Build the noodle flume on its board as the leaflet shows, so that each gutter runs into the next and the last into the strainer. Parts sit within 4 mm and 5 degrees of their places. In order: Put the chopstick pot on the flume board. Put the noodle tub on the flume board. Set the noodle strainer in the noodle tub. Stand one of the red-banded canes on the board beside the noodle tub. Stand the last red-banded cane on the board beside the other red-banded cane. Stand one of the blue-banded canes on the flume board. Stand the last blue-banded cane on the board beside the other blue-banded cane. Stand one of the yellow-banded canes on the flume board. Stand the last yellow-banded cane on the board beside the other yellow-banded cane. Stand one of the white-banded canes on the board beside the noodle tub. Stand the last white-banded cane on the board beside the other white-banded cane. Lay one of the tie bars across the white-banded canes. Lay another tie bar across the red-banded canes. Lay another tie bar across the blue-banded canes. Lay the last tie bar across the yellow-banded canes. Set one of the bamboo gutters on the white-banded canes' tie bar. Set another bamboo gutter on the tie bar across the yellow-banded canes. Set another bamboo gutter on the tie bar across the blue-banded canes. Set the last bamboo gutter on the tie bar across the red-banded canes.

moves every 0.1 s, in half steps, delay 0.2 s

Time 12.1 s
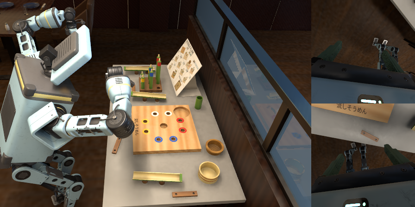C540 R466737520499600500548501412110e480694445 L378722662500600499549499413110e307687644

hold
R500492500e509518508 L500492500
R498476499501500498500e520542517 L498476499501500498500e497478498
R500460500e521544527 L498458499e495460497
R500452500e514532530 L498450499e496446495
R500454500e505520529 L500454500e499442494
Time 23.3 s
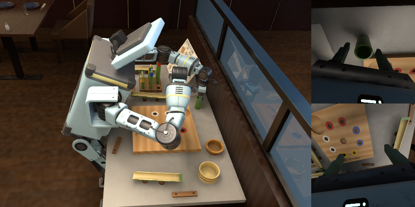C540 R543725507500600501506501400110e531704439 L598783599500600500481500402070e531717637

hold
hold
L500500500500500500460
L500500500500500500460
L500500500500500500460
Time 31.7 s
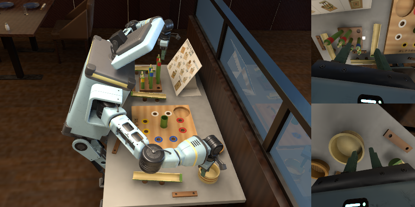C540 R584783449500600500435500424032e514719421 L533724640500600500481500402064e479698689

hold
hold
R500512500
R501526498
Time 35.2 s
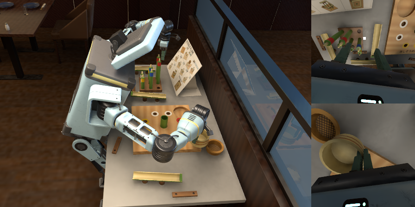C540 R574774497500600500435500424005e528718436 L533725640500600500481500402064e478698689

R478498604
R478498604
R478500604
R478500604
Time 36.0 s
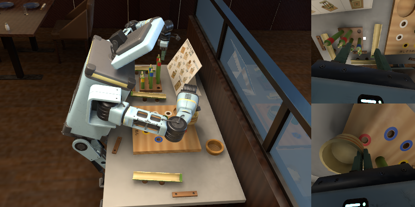C540 R564773542499600500435499424005e542721469 L533725640500600500481500402064e478698689

R479522593
R482532578
R488534549
R495530523
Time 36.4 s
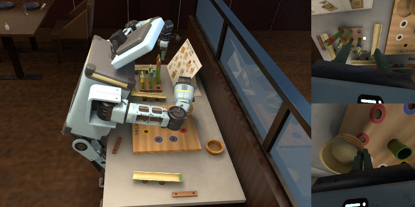C540 R560776563499600500435500424005e543723488 L533725640500600500481500402064e478698689

R499518506
hold
hold
R501510498
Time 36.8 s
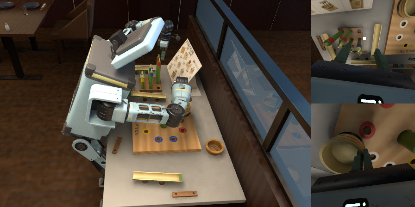C540 R558782570500600500435500424005e542726495 L533725640500600500481500402064e478698689

R501518498
R501524498
R500526500
R500528500
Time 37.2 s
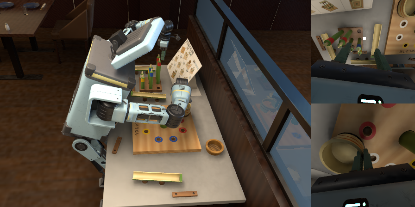C540 R558785570500600500435500424005e541726495 L533725640500600500481500402064e478698689

R500526500
R500522500
R500518500
R500510500
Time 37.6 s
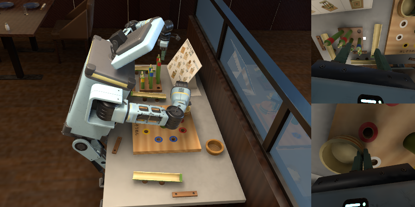C540 R558791570500600500435500424005e541729495 L533725640500600500481500402064e478698689

hold
hold
R500504500500500500517
hold
hold
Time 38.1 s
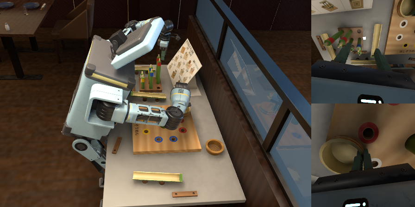C540 R558792570500600500435500424005e540730495 L533725640500600500481500402064e478698689

hold
R500488500
R500472500
R502462497
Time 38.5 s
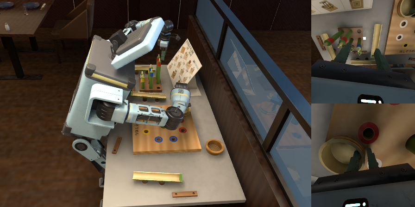C540 R558793570500600500435500424022e540731495 L533725640500600500481500402064e478698689

R505464492
R514474473
R529484450
R542492425499500502514
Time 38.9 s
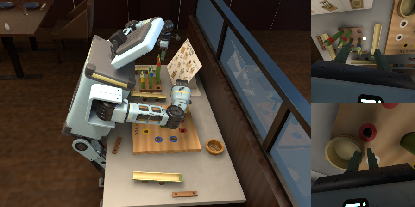C540 R559786569500600501435500424022e541727494 L533725640500600500481500402064e478698689

R551494411
R555498405
R557500401
R557502401
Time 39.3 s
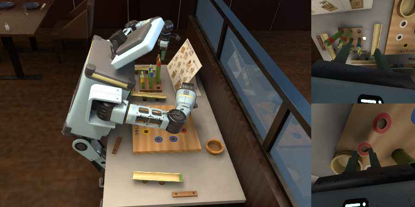C540 R567784555499600500435500424036e542725482 L533725640500600500481500402064e478698689

R556502403
R556502403
R556502403
R556502403
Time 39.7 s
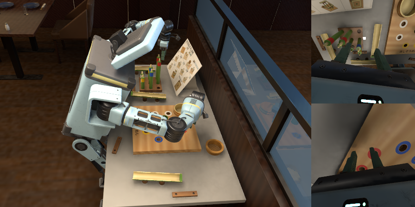C540 R579784534499600500435500424036e541724467 L533725640500600500481500402064e478698689

R554502402
R555504405
R552506410
R541508427
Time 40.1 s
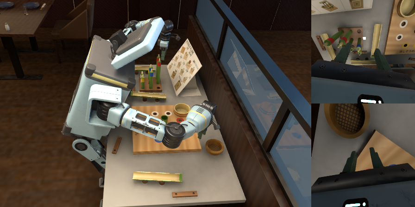C540 R591784513499600500435500424036e538723457 L533725640500600500481500402064e478698689

R529508450
R517508473
R506504490
hold
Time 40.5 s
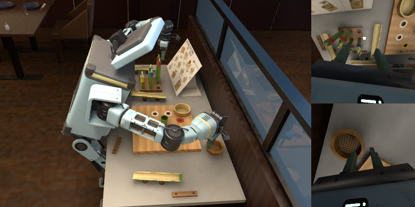C540 R600786497499600500435500424036e537722454 L533725640500600500481500402064e478698689

hold
R502516501
R502532501501498498500
R502538501
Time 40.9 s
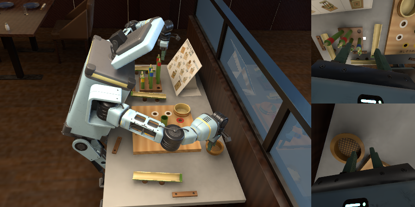C540 R601786495500600500435500424036e537722454 L533725640500600500481500402064e478698689

R503532499
R500520500
R500506500
hold
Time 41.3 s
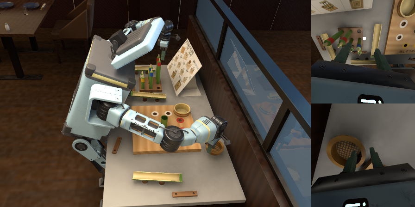C540 R601793495500600500435500424036e537726455 L533725640500600500481500402064e478698689

R500500500500500500464
hold
hold
hold
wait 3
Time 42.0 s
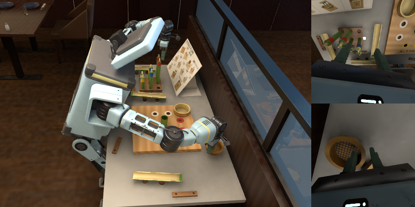C540 R601794495500600500435500424029e537726455 L533725640500600500481500402064e478698689

hold
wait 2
R500482500
R500466500
R499458502
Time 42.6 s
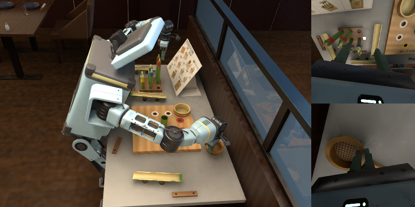C540 R601794495500600500435500424011e537726455 L533725640500600500481500402064e478698689

R496462507
R486466527
R472472549
R459478569
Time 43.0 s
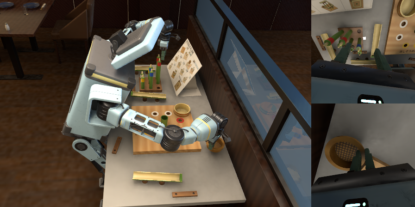C540 R601787496500600500435500424011e537723454 L533725640500600500481500402064e478698689

R454478582
R451476590
R449476589
R449476589500502500500
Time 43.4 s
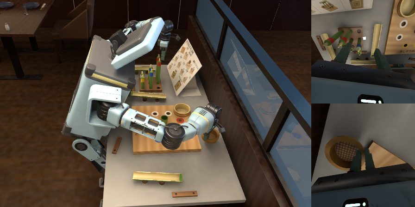C540 R593781510500600500435500424011e538721456 L533725640500600500481500402064e478698689

R449474589
R449476589
R449480589
R448486590
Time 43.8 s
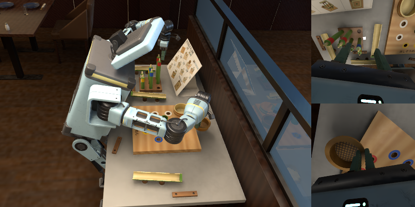C540 R582776529501600500435500424011e541720464 L533725640500600500481500402064e478698689

R447492592
R447498592
R449500589
R453504584
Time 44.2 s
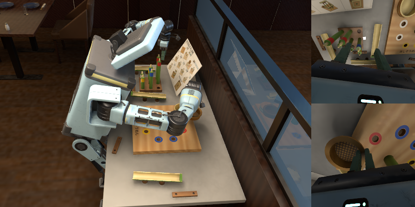C540 R571772548500600500435500424011e543719477 L533725640500600500481500402064e478698689

R458508575
R471510555
R482510533
R490506515
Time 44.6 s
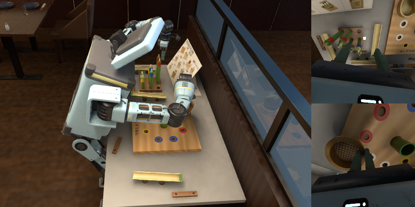C540 R561773567500600500435500424011e543720492 L533725640500600500481500402064e478698689

hold
R500500500
hold
R500502500
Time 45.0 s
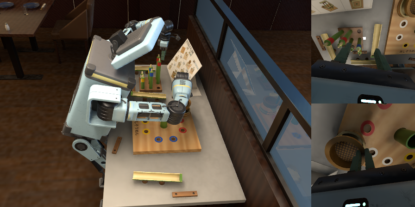C540 R558774571500600500435500424011e542721496 L533725640500600500481500402064e478698689

R501512498
R503522499
R503528499
R502530501
R500532500
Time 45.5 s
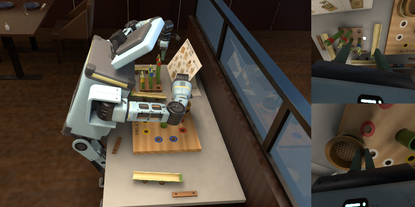C540 R559778571500600500435500424011e542722496 L533725640500600500481500402064e478698689

R500532500
R500530500
R500524500
R500514500
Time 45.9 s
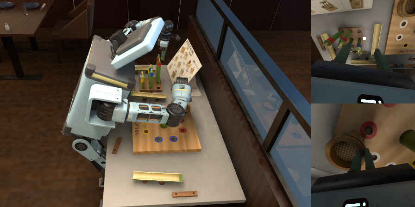C540 R559784571500600500435500424011e541726496 L533725640500600500481500402064e478698689

hold
hold
hold
R500504500499500502515
hold
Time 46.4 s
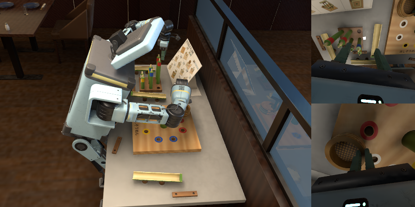C540 R559786571500600500435500424011e541727496 L533725640500600500481500402064e478698689

hold
hold
R500490500
R501476498
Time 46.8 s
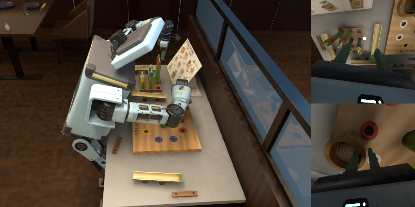C540 R559787571499600500435499424026e541727496 L533725640500600500481500402064e478698689

R501460487501500498500
R499446464
R498438442502500497500
R499436426504500498500
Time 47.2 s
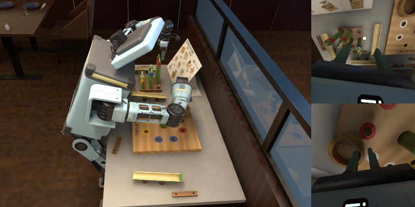C540 R559781569500600500435500424026e542725495 L533725640500600500481500402064e478698689

R500436417504500498500
R500438413
R498440412501500498500
R498442412501500498500
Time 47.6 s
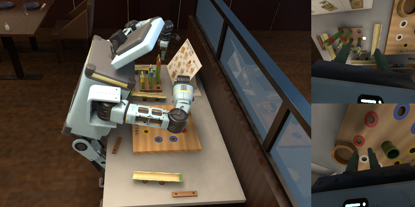C540 R559767553503600503435504424026e543719478 L533725640500600500481500402064e478698689

R498440412501500498500
R500440413501500498500
R500440413502500497500
R500440413e468468423
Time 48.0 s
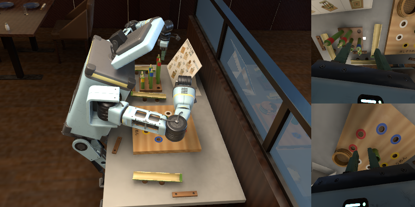C540 R558754534505600504435506424026e540713460 L533725640500600500481500402064e478698689

R498440412501500498500e462468425
R498440412503500499500e457474429
R498442412504500498500e454478434
R500444410e451482434
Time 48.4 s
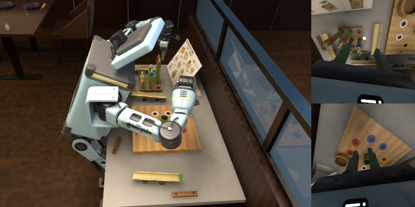C540 R558741515507600506435509424026e533706443 L533725640500600500481500402064e478698689

R499448407501500498500e448482439
R500448406502500497500
R500454406502500497500
R499462403501500498500
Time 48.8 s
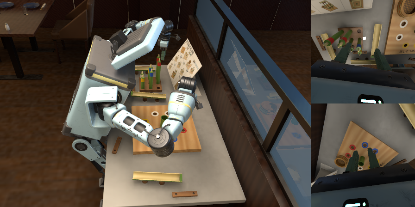C540 R558729495509599508435512425026e522702428 L533725640500600500481500402064e478698689

R500468401501500498500
R498476397502500497500
R499490400502500497500
R499504407
